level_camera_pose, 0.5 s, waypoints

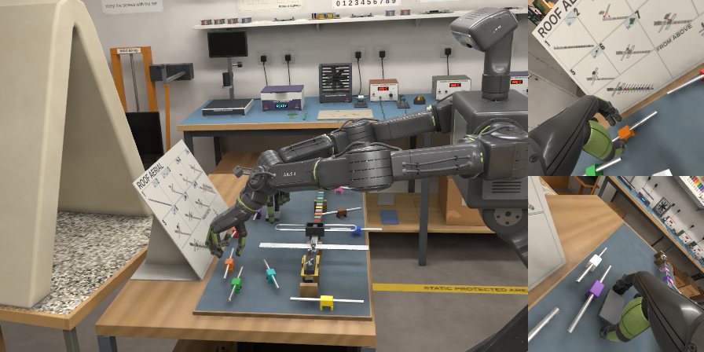R -8 659 1621, 0 100 0, 11 0 99, 69, tips 15 5 125, 24 89 126, 6 89 125, -10 40 66, -21 39 59. L -124 620 1289, 0 100 1, 100 0 -9, 32, tips 15 -23 124, 24 -70 125, 6 -70 125, -10 -41 66, -21 -39 59. Base. Camera 683, -2 31 95, 100 5 0
R498665655500600500511500599069t500500500i500500500m500500500r500500500l500500500 L469655572500600501600500491032t500500500i500500500m500500500r500500500l500500500 B500500500

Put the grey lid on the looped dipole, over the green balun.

R498665655500600500511500599058t500504500i500493500m500493500r500500499 L469655572500600500600500491032r500500499
